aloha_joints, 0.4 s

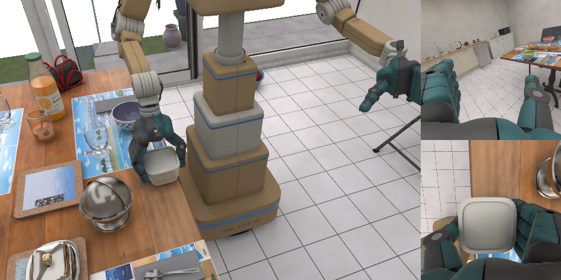R joints -9 24 98 -157 72 -88, 400 -398 796, 29 -1 -96, -2 -100 0, 97, tips 0 -70 180, 43 53 184, 14 53 184, -14 53 184, -43 53 184. L joints 4 25 83 112 -37 -13, 620 265 1025, 82 -57 -8, -57 -79 -24, 156, tips 0 97 180, 43 -93 183, 14 -93 183, -14 -93 183, -43 -93 183. Torso joints 665. Camera 1179 -508 1576, -71 26 -66, 34 94 0
[0.066, 0.441, 1.449, 1.956, -0.640, -0.232, 1.00, 0.000, 0.097, 0.180, 0.043, -0.093, 0.183, 0.014, -0.093, 0.183, -0.014, -0.093, 0.183, -0.043, -0.093, 0.183, -0.154, 0.424, 1.717, -2.732, 1.262, -1.532, 0.62, 0.000, -0.070, 0.180, 0.043, 0.053, 0.184, 0.014, 0.053, 0.184, -0.014, 0.053, 0.184, -0.043, 0.053, 0.184, 0.665]

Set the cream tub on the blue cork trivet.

[0.071, 0.437, 1.443, 1.962, -0.666, -0.254, 1.00, 0.000, 0.097, 0.180, 0.043, -0.093, 0.183, 0.014, -0.093, 0.183, -0.014, -0.093, 0.183, -0.043, -0.093, 0.183, -0.122, 0.431, 1.847, -2.695, 1.410, -1.622, 0.52, 0.000, -0.047, 0.180, 0.043, 0.046, 0.183, 0.014, 0.045, 0.183, -0.014, 0.045, 0.183, -0.043, 0.046, 0.183, 0.665]
